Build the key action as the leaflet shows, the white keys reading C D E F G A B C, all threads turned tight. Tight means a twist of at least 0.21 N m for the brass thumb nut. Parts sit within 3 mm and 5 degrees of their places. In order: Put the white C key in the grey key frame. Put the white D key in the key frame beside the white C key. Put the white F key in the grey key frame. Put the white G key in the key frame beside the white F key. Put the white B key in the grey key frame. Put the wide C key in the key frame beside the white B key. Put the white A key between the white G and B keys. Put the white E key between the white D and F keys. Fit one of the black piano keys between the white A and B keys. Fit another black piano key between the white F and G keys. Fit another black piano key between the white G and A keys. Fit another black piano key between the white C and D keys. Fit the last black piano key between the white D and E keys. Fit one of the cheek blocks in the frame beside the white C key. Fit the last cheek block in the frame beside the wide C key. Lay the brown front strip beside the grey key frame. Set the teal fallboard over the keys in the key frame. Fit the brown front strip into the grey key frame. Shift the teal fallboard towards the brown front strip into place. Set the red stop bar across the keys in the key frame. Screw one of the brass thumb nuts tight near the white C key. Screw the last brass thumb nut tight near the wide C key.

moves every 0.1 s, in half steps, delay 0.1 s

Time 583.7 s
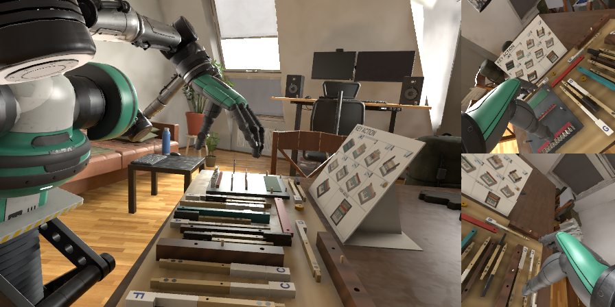C512 R500527394499600499597501476096t515488623i521606624m504606625r487607622l472604602e457487317 L499524499500600501403500524096t515512623i521394624m504394625r487393622l472396602e417533520

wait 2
Li501500500r500511501l500502501
Li502500500m501500500r500542494l502524507
Li502500500m502500500r502563467l506554496
Lm502500500r503548448l507560467
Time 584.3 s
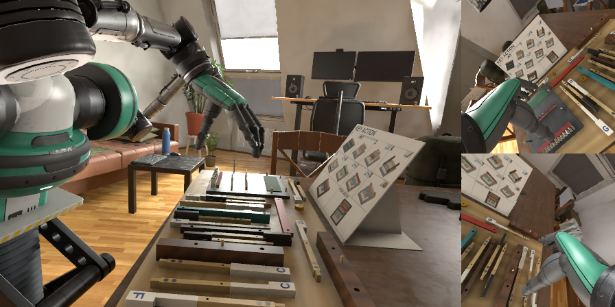C512 R500527394499600499597501476096t515488623i521606624m504606625r487607622l472604602e457487317 L499524499500600501403500524096t515512623i523395624m505394625r487426619l473413608e417533520

Ll504536455
Ll501509467
Ll500499486
Lr500500495l501499495
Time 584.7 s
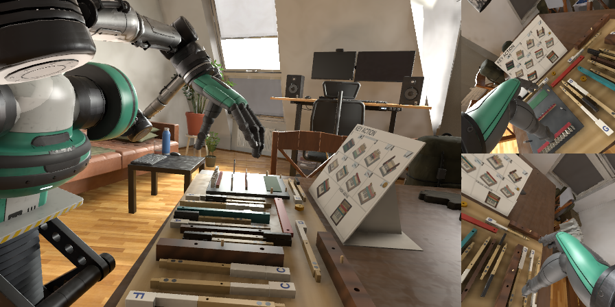C512 R500527394499600499597500477096t515488623i521606624m504606625r487607622l472604602e457487317 L499524499500600501403500524096t515512623i523394624m506394625r490460570l478462564e417533520

Ll501499497 B500503502
Lr500500498 B499511508
Lr500500499 B498523516
B496534524
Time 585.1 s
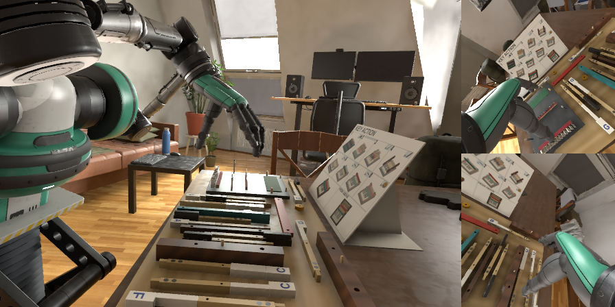C512 R501527397499600500598501478096t515488623i521606624m504606625r487607622l472604602e458487319 L498523502500600501403500522096t515512623i523394624m506394625r490460567l479461560e416533521

B495543530
B494548534
B494550535
B494548534
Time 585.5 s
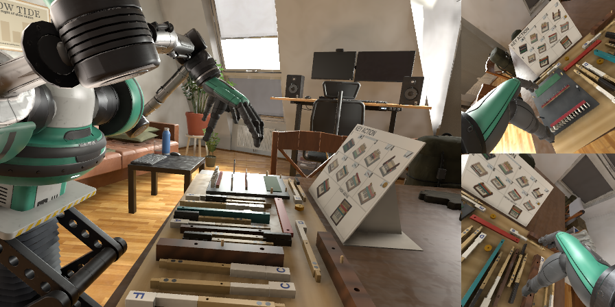C512 R503527425499600499599501486096t515488623i521606624m504606625r487607622l472604602e466487341 L491524530500600501401500514096t515512623i523394624m506394625r490460566l479461560e408533539

B495544531
B496537526
B498527519
B499515511
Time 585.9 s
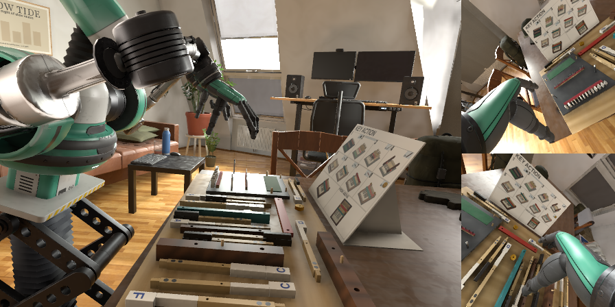C512 R502527452499600499600500494096t515488623i521606624m504606625r487607622l472604602e472487366 L482524555500600500400500506096t515512623i523394624m506394625r490460566l479461560e398533558

hold
hold
hold
hold
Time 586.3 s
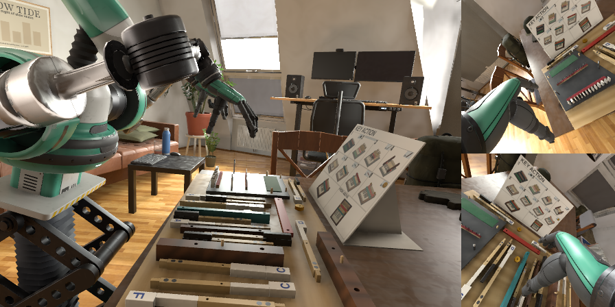C512 R502527454499600499600500495096t515488623i521606624m504606625r487607622l472604602e474487371 L481524557500600501400500505096t515512623i523394624m506394625r490460566l479461560e396533562

hold
hold
hold
R499498496
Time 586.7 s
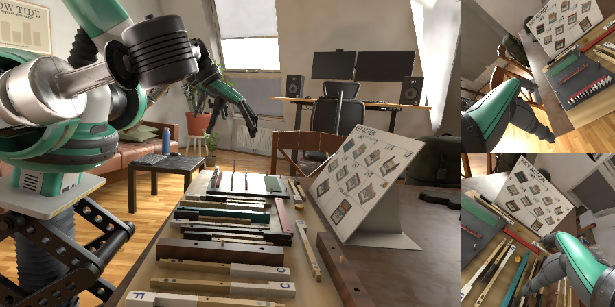C512 R502527455499600499600501495096t515488623i521606624m504606625r487607622l472604602e474487371 L481524558500600500400500505096t515512623i523394624m506394625r490460566l479461560e396533562

R497496479
R494494457
R492490427
R489488406
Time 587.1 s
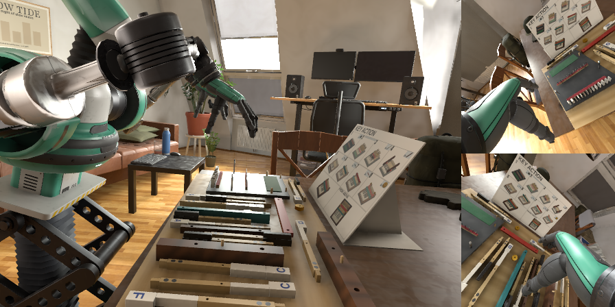C512 R501526449500600499600500496096t515488623i521606624m504606625r487607622l472604602e473487367 L481524558500600500400500505096t515512623i523394624m506394625r490460566l479461560e396533562

R486486393
R486486390 L499498498
R487486391
R487486391
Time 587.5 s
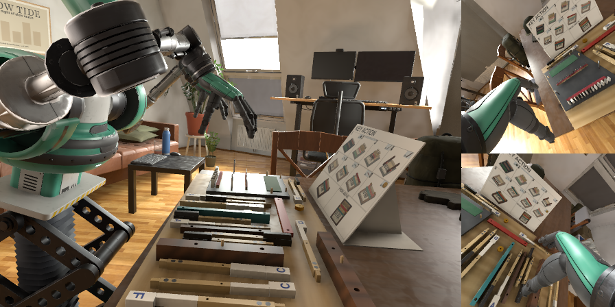C512 R499523428500600500600500495096t515488623i521606624m504606625r487607622l472604602e466489348 L481524557500600500400500505096t515512623i523394624m506394625r490460566l479461560e396533562

R486486393
R486488393500500500500
R487488391
R486486390
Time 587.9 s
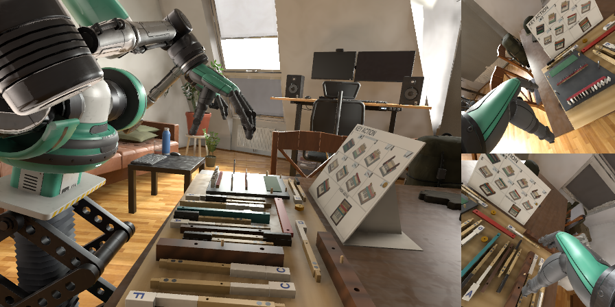C512 R496521407500600500600500496096t515488623i521606624m504606625r487607622l472604602e452494330 L481524557500600500400500505096t515512623i523394624m506394625r490460566l479461560e396533562

R486484390
R487486391
R487488391
R486488393
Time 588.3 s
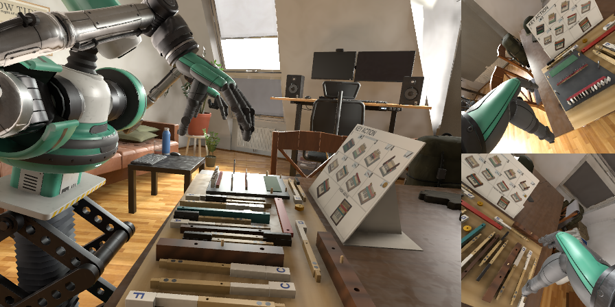C512 R493518385500600500600500496096t515488623i521606624m504606625r487607622l472604602e433500317 L481524557500600500400500505096t515512623i523394624m506394625r490460566l479461560e396533562

R485486391
R487486391499502498500
R487486391
R486486393
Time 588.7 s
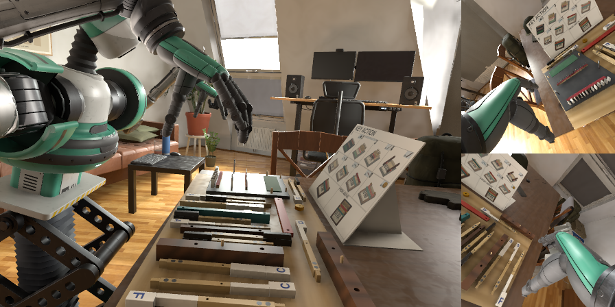C512 R491516363500600500600500495096t515488623i521606624m504606625r487607622l472604602e414505311 L481524557500600500400500505096t515512623i523394624m506394625r490460566l479461560e396533562

R486486396
R486488406
R491492426e469514498
R493494450
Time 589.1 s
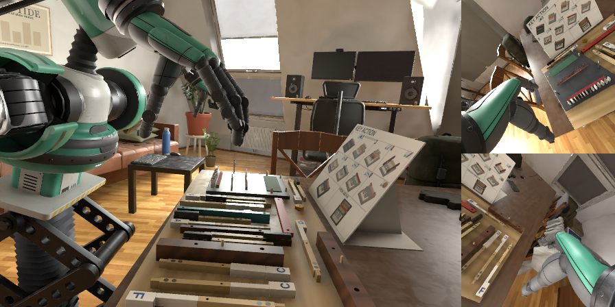C512 R488513344500600500600500495096t515488623i521606624m504606625r487607622l472604602e400508310 L481524557500600500400500505096t515512623i523394624m506394625r490460566l479461560e396533562

R497496476
hold
hold
hold
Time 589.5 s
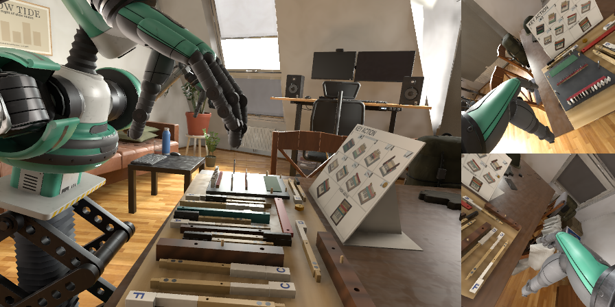C512 R488513339500600500600500495096t515488623i521606624m504606625r487607622l472604602e398509310 L481524557500600501400500505096t515512623i523394624m506394625r490460566l479461560e396533562

hold
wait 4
L503500497
L505500493499502498500
R501498502 L511500488497504500500e510502502
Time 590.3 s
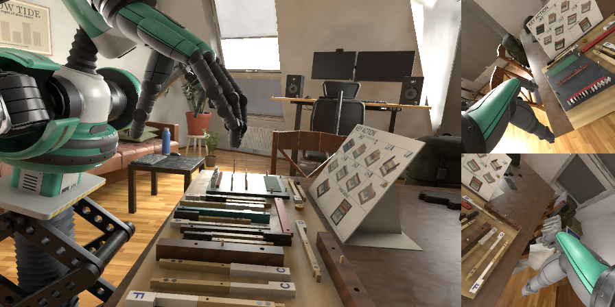C512 R488513339500600500600500495096t515488623i521606624m504606625r487607622l472604602e398509310 L481524557500600500400500505096t515512623i523394624m506394625r490460566l479461560e396533562

L514502483496506498500e518510500
L520502477496508498500e520510501
L523502472495510497500e524510500
L526500466495510497500e528508502
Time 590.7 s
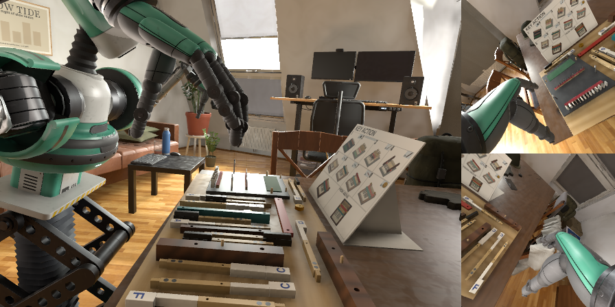C512 R488513339500600500600500495096t515488623i521606624m504606625r487607622l472604602e398509310 L484524553501600498400501509096t515512623i523394624m506394625r490460566l479461560e399534562

L528498459493512495500e530508501
L530498455493514495500e533506501
L532496451493514498500e538504501
L533494447495516497500e544502501
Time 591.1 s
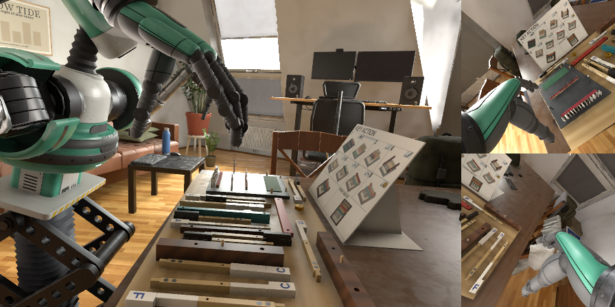C512 R488513339500600500600500495096t515488623i521606624m504606625r487607622l472604602e398509310 L490524545503600493402504518096t515512623i523394624m506394625r490460566l479461560e405535563

L534490441495516497500e544500501
L532490440496518495500e545498500
L530486437496518495500e547490499
L528486435497518497500e543490500
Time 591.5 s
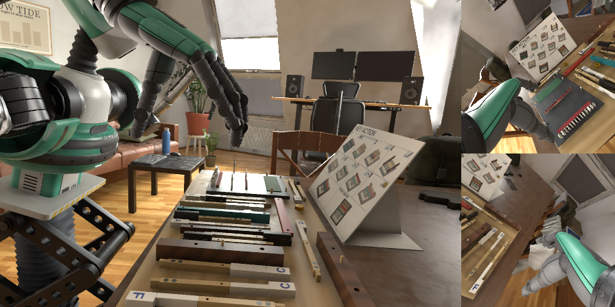C512 R488513339500600500600500495096t515488623i521606624m504606625r487607622l472604602e398509310 L497523533504599490405506529096t515512623i523394624m506394625r490460566l479461560e414535563

L526484435499516496500e544486499
L523484438500516497500e544484499
L518484439502514499500e541480498
L517482443503514497500e538474498
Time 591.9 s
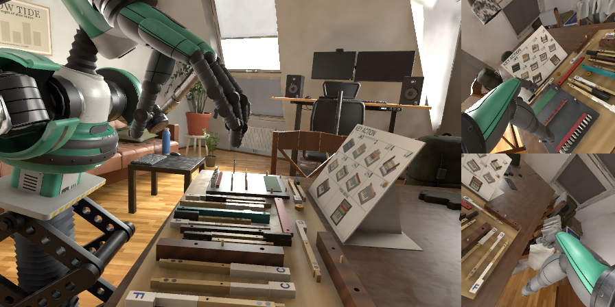C512 R488513339500600500600500495096t515488623i521606624m504606625r487607622l472604602e398509310 L502520521504599490409508540096t515512623i523394624m506394625r490460566l479461560e423531563

L514484446503512497500e531472499
L510486451504510499500e527470500
L508486458504508499500e526470499
L508488464507508499500e521468500
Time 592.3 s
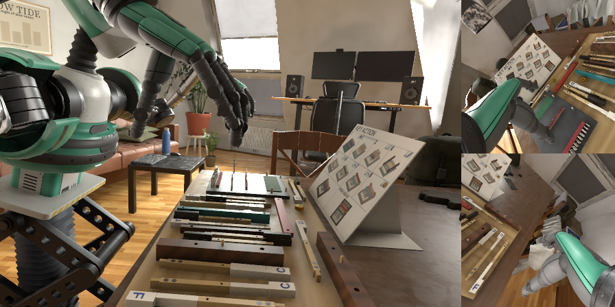C512 R488513339500600500600500495096t515488623i521606624m504606625r487607622l472604602e398509310 L505517510504600493412507547096t515512623i523394624m506394625r490460566l479461560e429525563

L506490471507506499500e514466501
L503492476506502500500e507464502
L503494482506500500500e503466503
L502496487506498500500e500468503
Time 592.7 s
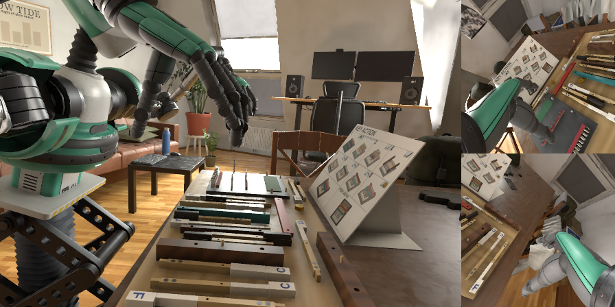C512 R488513339500600500600500495096t515488623i521606624m504606625r487607622l472604602e398509310 L506515505503600498413504550096t515512623i523394624m506394625r490460566l479461560e433518563

L503496495504498502500e495470504
L502496499503496500500e488470505
L500498503501496502500e488474505
L498498504501494502500e490478504
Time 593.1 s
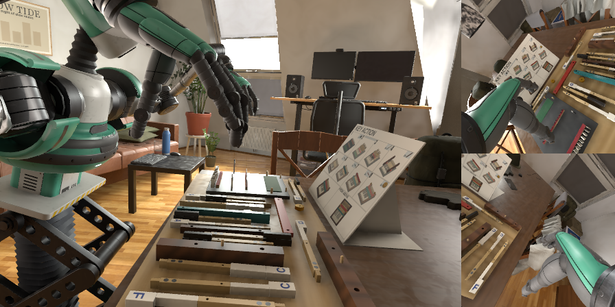C512 R488513339500600500600500495096t515488623i521606624m504606625r487607622l472604602e398509310 L507514504503600501412502548096t515512623i523394624m506394625r490460566l479461560e433512564

L501500507501494502500e490484504
R500498500 L499500508501494502500e488484505
L498502510501494502500e488486505
L498502510498494501500e488490505
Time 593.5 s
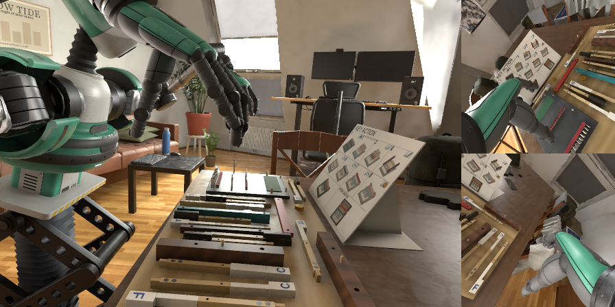C512 R488513339500600500600500495096t515488623i521606624m504606625r487607622l472604602e398509310 L507515506501600502410500544096t515512623i523394624m506394625r490460566l479461560e430508565

L501500510498494501500e488494505
L499500508498494501500e490494504
L499500508e491496502
L500502506498496501500e493498504
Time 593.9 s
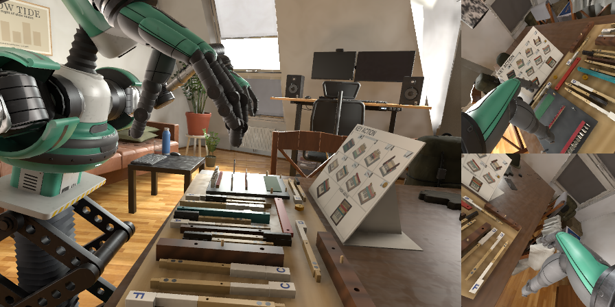C512 R488513339500600500600500495096t515488623i521606624m504606625r487607622l472604602e398509310 L506515507500600501409500541096t515512623i523394624m506394625r490460566l479461560e428507565

L500502506e494498502
Le494498502
L500500503
L498500501500498500500
